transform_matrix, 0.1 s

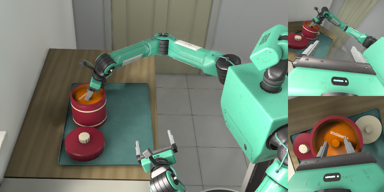R 670 -476 1049, 40 -16 -90, -35 -94 1, 54. L 515 24 1216, -17 -98 -8, -93 13 34, 110. Base. Camera 838 826 2169, -25 -71 -66, -95 30 4
right matrix: 0.845 -0.352 0.403 0.670 -0.316 -0.936 -0.157 -0.476 0.432 0.005 -0.902 1.049; gripper: 0.054
left matrix: 0.324 -0.930 -0.172 0.515 -0.138 0.134 -0.981 0.024 0.936 0.342 -0.085 1.216; gripper: 0.110
base: 0.000 0.000 0.000

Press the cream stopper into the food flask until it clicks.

right matrix: 0.880 -0.311 0.359 0.668 -0.283 -0.950 -0.130 -0.491 0.381 0.013 -0.924 1.079
left matrix: 0.326 -0.929 -0.173 0.514 -0.138 0.134 -0.981 0.024 0.935 0.344 -0.084 1.216
